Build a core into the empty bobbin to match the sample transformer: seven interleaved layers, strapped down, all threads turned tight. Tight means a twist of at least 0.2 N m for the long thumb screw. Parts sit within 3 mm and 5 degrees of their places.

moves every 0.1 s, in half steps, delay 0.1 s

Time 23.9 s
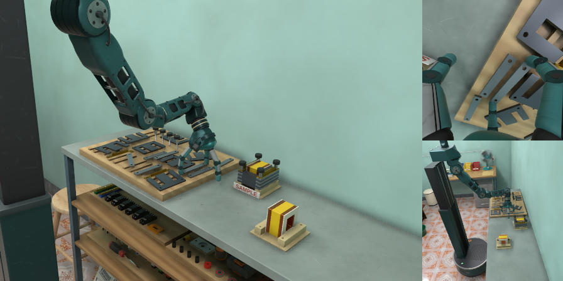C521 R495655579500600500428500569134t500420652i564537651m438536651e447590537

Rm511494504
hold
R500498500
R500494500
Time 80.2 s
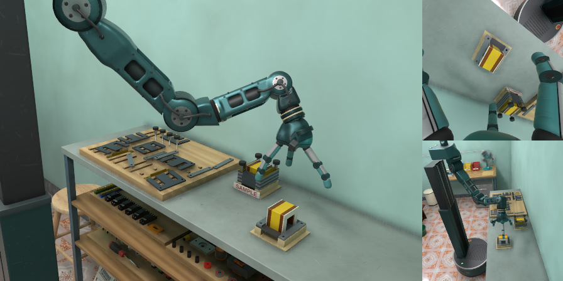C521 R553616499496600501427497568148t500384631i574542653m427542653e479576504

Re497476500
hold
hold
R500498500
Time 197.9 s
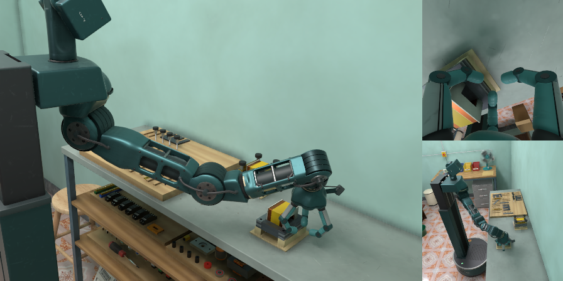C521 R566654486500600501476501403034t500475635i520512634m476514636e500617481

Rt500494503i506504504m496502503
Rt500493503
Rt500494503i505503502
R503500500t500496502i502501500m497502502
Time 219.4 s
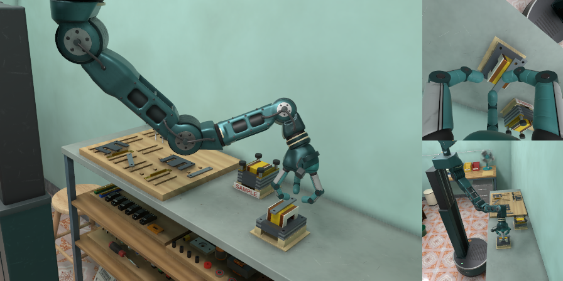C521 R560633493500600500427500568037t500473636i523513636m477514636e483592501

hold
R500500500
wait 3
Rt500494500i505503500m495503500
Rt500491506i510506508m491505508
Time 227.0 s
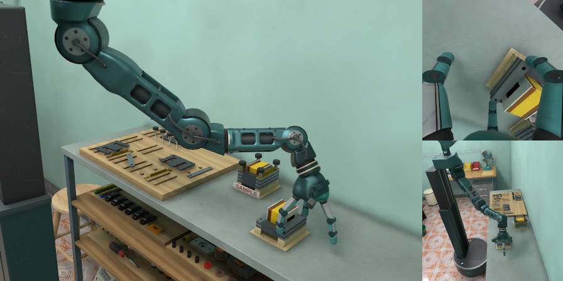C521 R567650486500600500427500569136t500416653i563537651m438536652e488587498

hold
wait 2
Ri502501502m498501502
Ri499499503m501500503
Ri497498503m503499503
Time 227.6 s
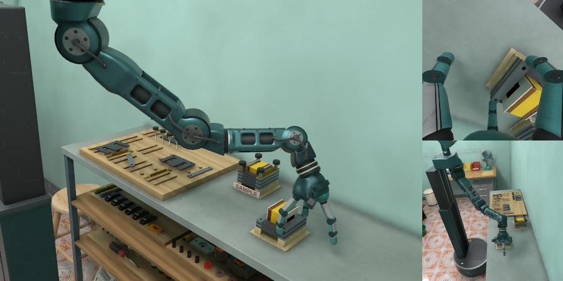C521 R567650486500600500427500569137t500416653i564537652m437536652e488587498

Ri498499503m501499502
Ri501501502m498501501
Ri505503500m494503500
Ri511507496m490506497
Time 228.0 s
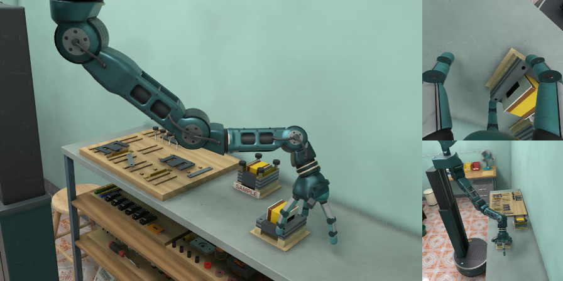C521 R567649486500600500427500569139t500416653i565538655m436537655e488587498

Ri507504497
Rm496502498
hold
Ri499500500
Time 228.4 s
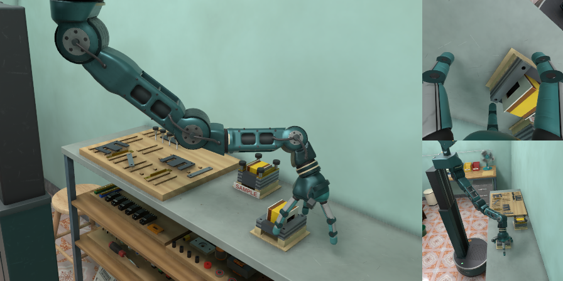C521 R567650486500600500427500569148t500416653i573542652m427542652e488587498

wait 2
R500498500
R500492500
R500480500
R499468501
R499460501
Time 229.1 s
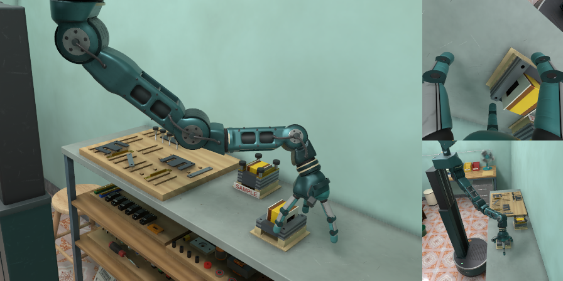C521 R567648486500600500427500569148t500416653i573542652m427542652e488587498

R499458501
R500464500
R500474500
R500486500
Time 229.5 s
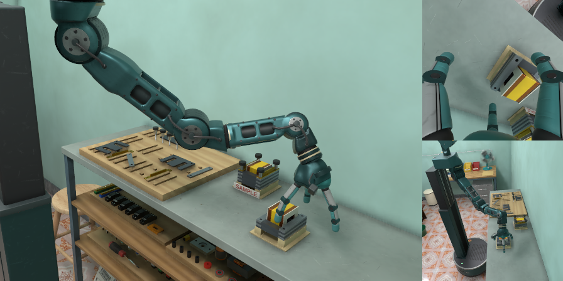C521 R567639487500600500427500569148t500416653i573542652m427542652e488587498

hold
hold
hold
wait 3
R489498509t500506500i495497500m505497500
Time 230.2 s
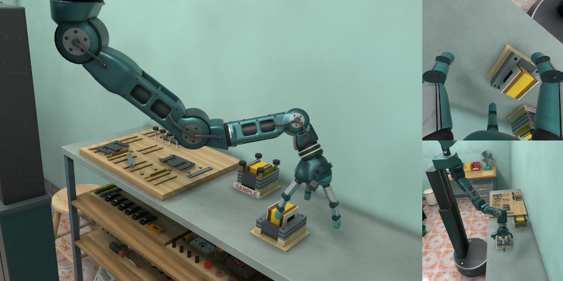C521 R567638487500600500427500569148t500416653i573542652m427542652e488587498

R474496522500498500500t500511500i490494500m510494500
R451492544500496500500t500511500i490494500m510494500
R431488562500494500500t500509500i490494500m510494500
R416488575500492500500t500506500i490494500m510494500
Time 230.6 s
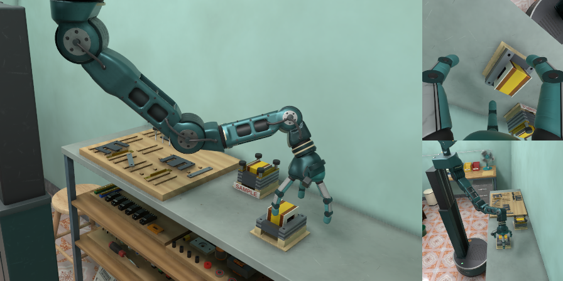C521 R561637491500600500426500568131t500426653i564537653m436537653e483592500

R407490583500492500500t500505500i490494500m510494500
R403494584500490500500t500505500i490494500m510494500
R403498584500488500500t500507500i490494500m510494500
R402502581501486501500t500508499i490494500m510494500
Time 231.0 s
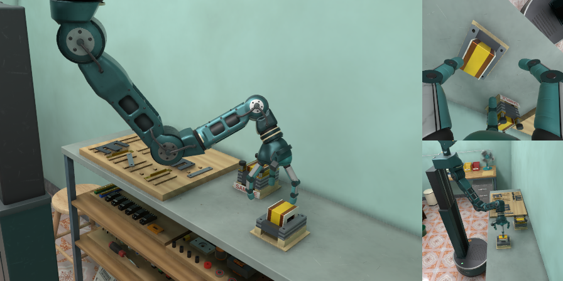C521 R542634508502600500422502563108t500433653i552530652m448530653e468604507

R401506583500484503500t500509499i490494500m510494500
R401508583500482503500t500509500i490494496m510494496
R403510584500480503500t500509500i490494491m510494491
R401512583502478504500t500509500i490494487m510494487
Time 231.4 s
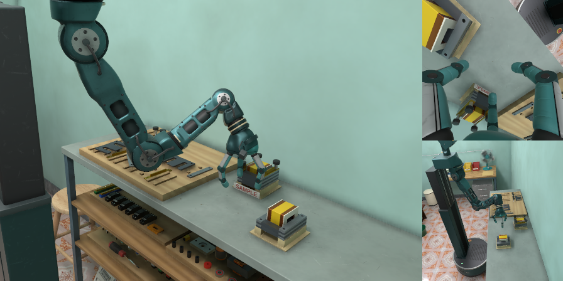C521 R521635526502600500416502554082t500444652i540523652m460523652e453611512

R403514584502476504500t500510498i495497492m507496490
R403514584500476503500t500512492i496498493m504498493
R403512584500474503500t500512489i497498496m503499496
R404510586500472503500t500511487
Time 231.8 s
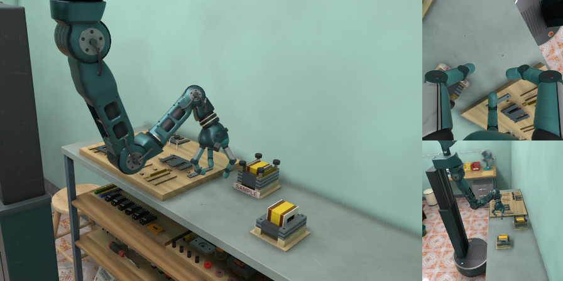C521 R501638543501600500408501539057t500457650i530517640m471517639e441615514

R404510586500470503500t500510495i494496497m506496496
R405510587500468503500t500498501i500500499m500500499
R405508587501468501500t500500499
R405506587501470501500t500503498i496498498m503498499
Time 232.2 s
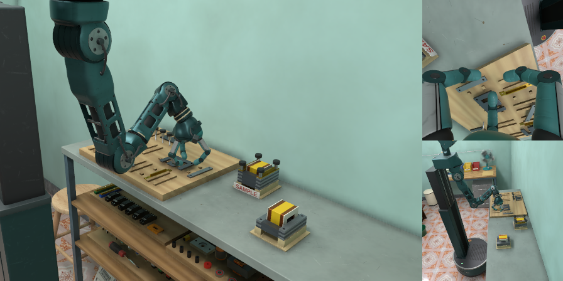C521 R480640561501600499402501518043t500468640i525515636m475514635e433616516

R404506588501470501500t500510496i488493494m511493495
R404506588500470503500t500500498i501501501m499501501
R403506587500472503500t500499498i504502502m496502502
R404506586501474501500t500495499i508505503m492504503
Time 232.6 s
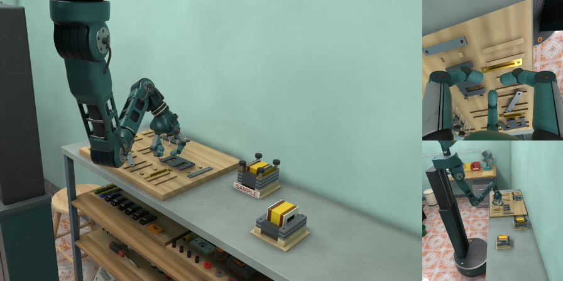C521 R460641579501600499400501496032t500473637i520511633m480512633e428615522

R404506586501476501500i504502501
R404506586501478501500t500499500
R403506584501480501500
R403506584501482501500
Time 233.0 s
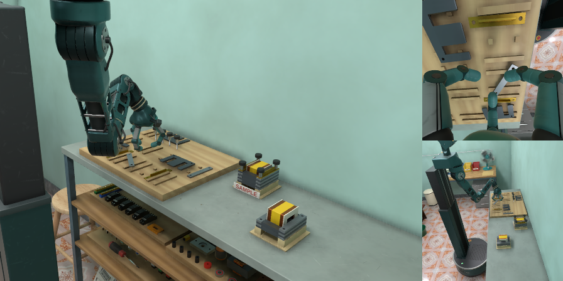C521 R439642597501600499402501478046t500468636i527516636m473516636e421611533

R404506586501484501500
R404504586501486501500
R405504584501488501500
R412502577501490501500
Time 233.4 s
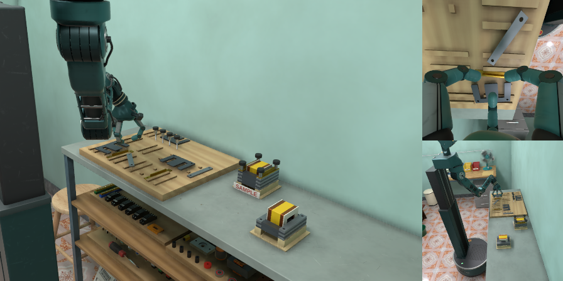C521 R418644615501600499406500466046t500468636i527516636m472516636e412602547

R423502568501492501500
R445500550501494501500
R467500532
R484500515
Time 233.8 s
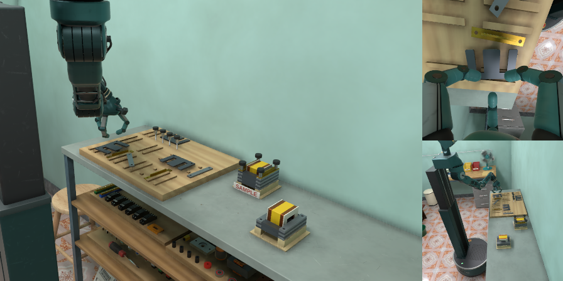C521 R402644629500600499408500461046t500468636i527516636m472516636e404589559

R496498504
hold
hold
hold
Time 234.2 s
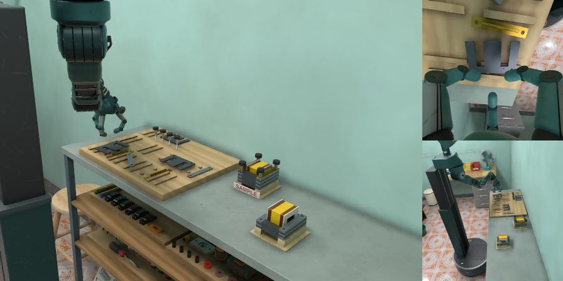C521 R400644631500600500408500460046t500468636i527516636m472516636e402587561

hold
hold
R500508500
R500516500
R501526499
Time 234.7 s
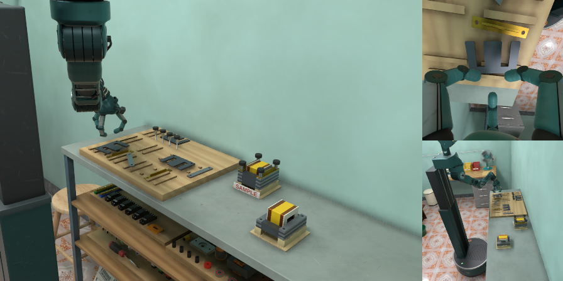C521 R400645631500600500408500460046t500468636i527516636m472516636e402587561

R501536499
R500542500
R500538500
R500530500
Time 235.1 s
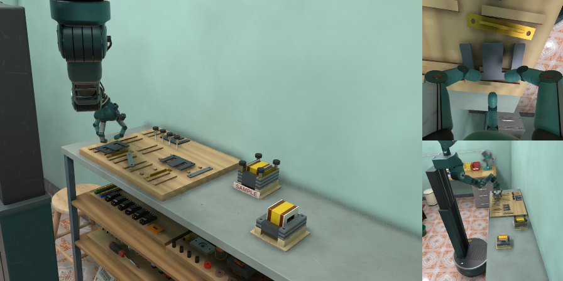C521 R400652631500600499408500460046t500468636i527516636m472516636e402587562

R500520500
R501512501
R501506501
R500502500
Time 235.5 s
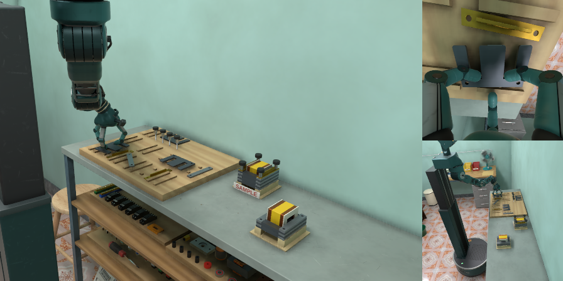C521 R400657631500600500408500460046t500468636i527516636m472516636e402585562

hold
Rt500499500
hold
Rt500501500i498499500m502499500
Rt500504500i496498500m504498500
hold
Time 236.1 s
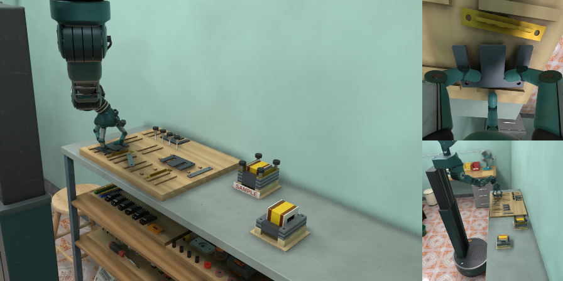C521 R400657631500600500408500460045t500469636i527515636m473515636e402585563

Rt500505500i499499500m504498500
Rt500501500i500500499m504498500
Rm504498501
Rm504498501
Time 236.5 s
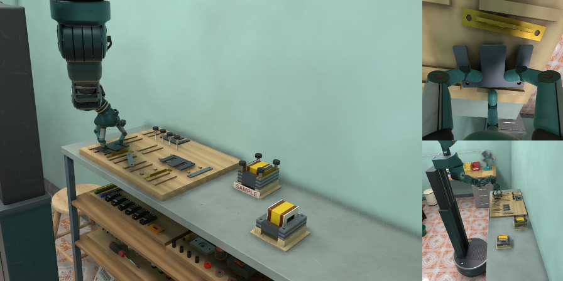C521 R400657631500600500408500461040t500471637i527515637m478513636e402585563

Rm504498500
Rm505497500
Rm505497499
Rm505497500
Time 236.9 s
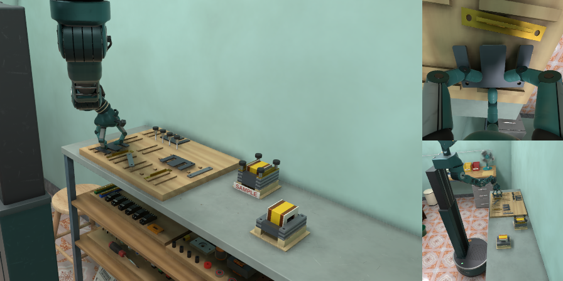C521 R400657631500600500408500460036t500471636i526515636m483510637e402585563

Rm505497500
Rt500504498i496497498m504498497
Rt500511495i487492493m511493491
Rt500518490i479488486m518490483
hold
Rt500519489i477487484m520489482
hold
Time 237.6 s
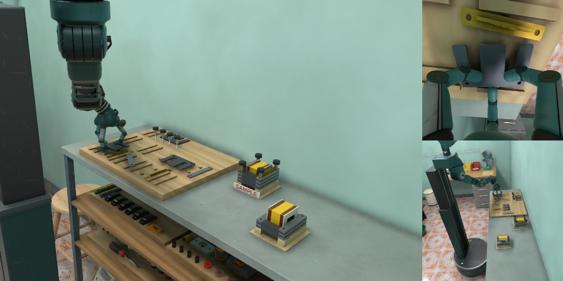C521 R400657631500600500408500460034t500471637i526515636m486508636e402585563

hold
R501494499
R504484498
R513472498500508500500t500516491i481489489m516491487
R527460498500518500500
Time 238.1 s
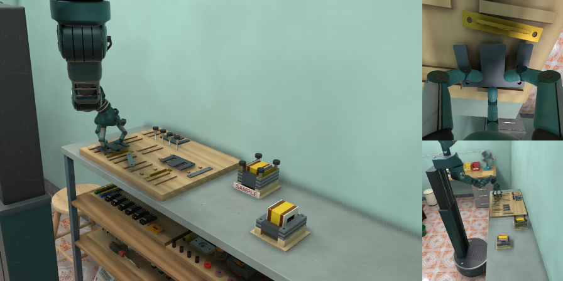C521 R401655631500600499408500461034t500471637i526515636m486508636e402586562

R556456492499538499500t500517489i479487486m518490485
R585458491499556499500t500519487i477486483m520489482
R605462499503572500500i477486483m520489483
R613462507508580500500i477486483
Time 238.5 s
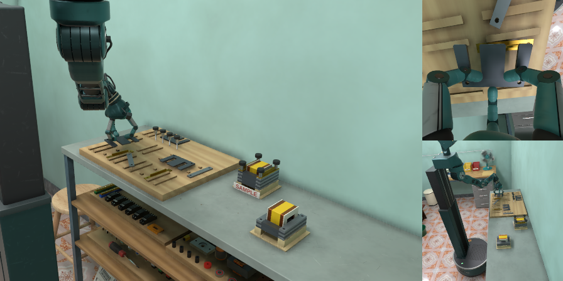C521 R414647630500600499400500492033t500471637i526515637m486508636e407586563

R612462514513582501500i477486483
R610462520518582501500
R606466522523582502500
R604470520524580503500
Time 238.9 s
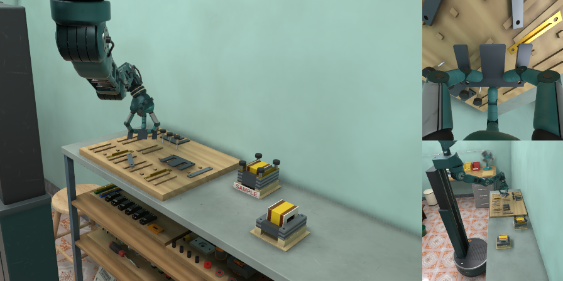C521 R438640634502599511414496551033t500471637i526515637m486508636e420579570

R602474516526580505500
R605478510527580506500
R603484503527578509500i478486483m519489484
R603486498527578512500i478486483
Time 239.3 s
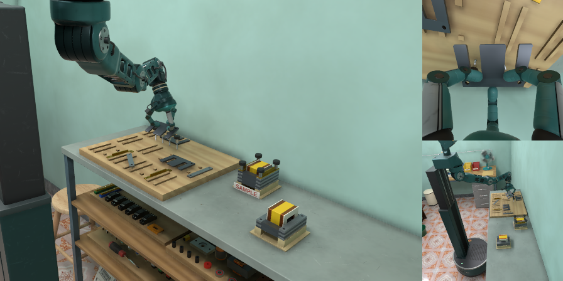C521 R461635637509596527458479588033t500471637i526515637m486508636e434572572

R601490488529578513500i478486483
R601492479527580515500i478485483
R598496468526578519500i478485483
R595496463526578519500i478485483
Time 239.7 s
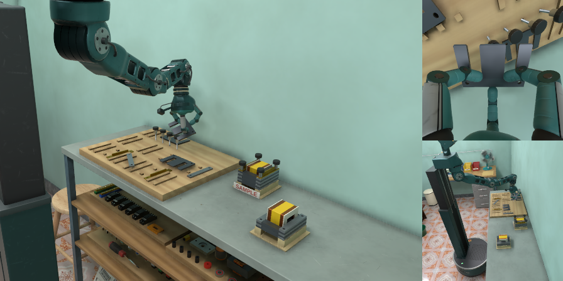C521 R483633635519590538515459590033t500471637i526515637m486508636e448573568

R590500450525578520500i478485483
R586500443525578523500i478485483
R580500432524578525500i478485483
R575500425522578526500i478485483
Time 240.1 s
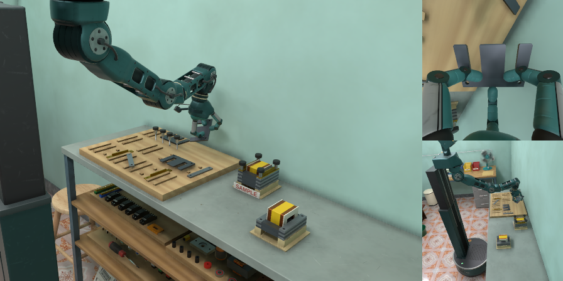C521 R502634624528587541567452556033t500471637i526515637m486508636e459580558

R568500418519578526500i478485483
R560498412518578528500i478485483
R552496406518578528500i478485483m519489485
R546496404515578528500t500519486i478485483
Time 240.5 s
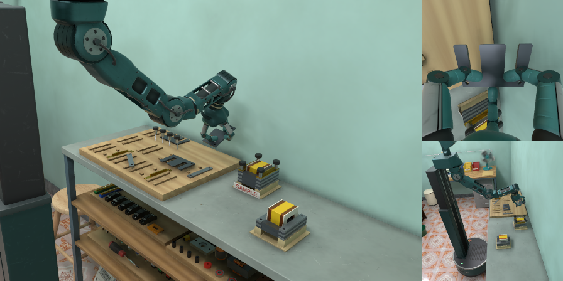C521 R516634606533588535593464502033t500471637i526515637m486508636e466589543

R537496401512578528500i478485483
R530494397512580528500i478485483
R525492397512580528500i478485483
R517492396509580528500i478485483
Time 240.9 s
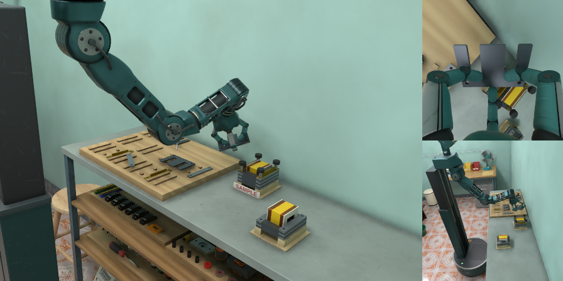C521 R524633584532592524583485446033t500471637i526515637m486508636e468598529

R512492399507580528500i478485483
R508492401505580527500i478485483
R506492402505580524500i478485483
R505494404504582523500i478485483
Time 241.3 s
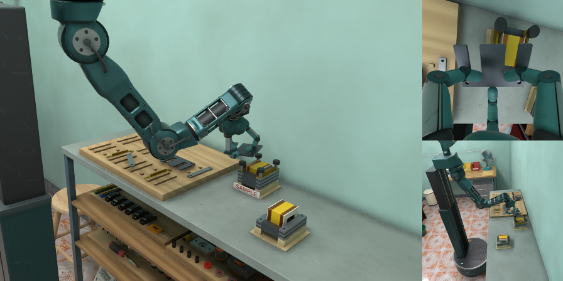C521 R527631563523596512539502408033t500471637i526515637m486508636e465604517

R504496408502582521500i478485483
R503500412502582518500i478485483m519490486
R505504415502584515500i478484483
R508508418501584514500i478484483
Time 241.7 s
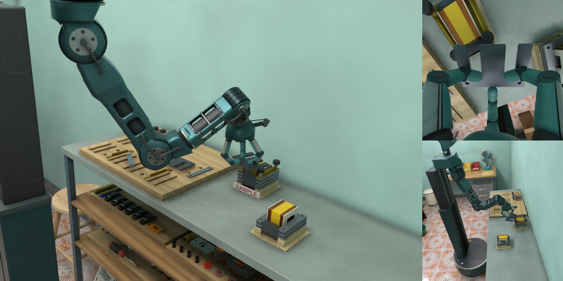C521 R527631543513599503478506403033t500471637i526515637m486508636e462608509

R513514422500584511500i478484483
R517520426500582508500i478484483
R522528430500580506500i478484483
R523536437500576503500i478484483
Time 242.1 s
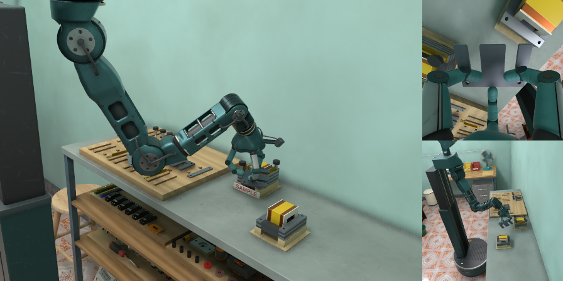C521 R530635526504600499425503434033t500471637i526515637m486508636e458610504

R518546451499560501500i478484483m518490486
R513552468497540500500i478484483
R507546484499520499500i478484483
R503534494i478484483
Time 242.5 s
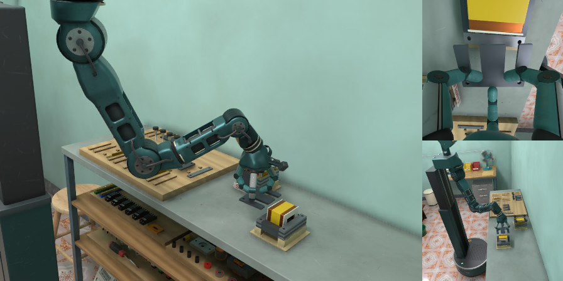C521 R534645517502600498406501467033t500471637i526515637m486508636e456611503

R500518500i478484483m518490487
R499504501499500499500i478484483
Rt500520485i478484483
Ri478484483m518490487
